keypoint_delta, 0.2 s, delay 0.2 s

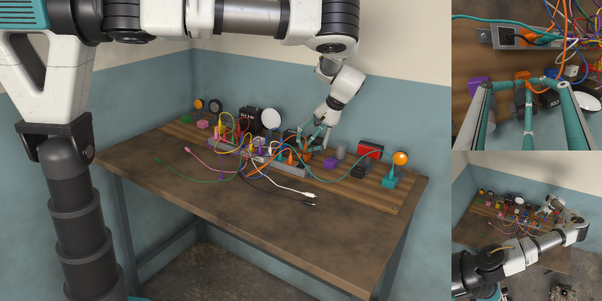R 274 551 1090, -28 90 34, -32 -42 85, 8, tips 0 -10 197, 11 4 199, -4 9 198. Base. Camera 608, -1 46 89, 100 1 0

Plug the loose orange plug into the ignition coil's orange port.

R498499501498496506503502493t500500501i496499499m499495500 B500500500
